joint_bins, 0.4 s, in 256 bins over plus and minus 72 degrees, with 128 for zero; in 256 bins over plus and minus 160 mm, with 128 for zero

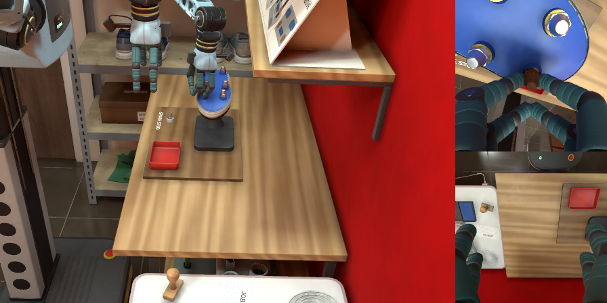R joints -18 137 32 128 -50 68 141, 359 -200 418, 0 0 -100, 0 100 0, 112, tips 19 -66 131, 19 66 131, -19 66 131, -19 -66 131. L joints 82 25 -94 85 -89 83 -9, 472 65 234, -13 -5 -99, 36 -93 0, 11, tips 17 14 130, 19 -13 131, -19 -5 127, -19 5 127. Torso joints 813. Base. Camera 495 -1264 940, 4 82 -57, 100 -2 5

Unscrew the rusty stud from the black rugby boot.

128 128 128 128 128 128 128 255 128 128 128 128 128 128 128 128 128 128 128 128 128 128 128 128 128 127 135 0 128 128 128 128 128 128 128 128 128 128 128 128 128 128 128 128
